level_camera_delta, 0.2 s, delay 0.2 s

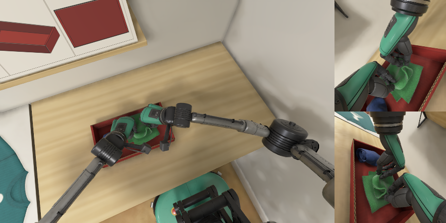R -72 623 198, -8 100 4, -93 -9 35, 1, tips 18 39 125, 19 57 127, 5 52 125, -12 47 120, -28 48 109. L -141 624 166, 0 100 2, -5 2 -100, 1, tips 13 -38 124, 24 -52 126, 4 -56 126, -12 -47 122, -28 -49 109. Base. Camera 676, 0 93 38, 100 0 0

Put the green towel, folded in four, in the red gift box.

R502508498500500500499t498500498i502501498m500509500r499515502l499515501 L498510499500500500499t503501499i497493500m500494499r500486501l498487501 B500500500
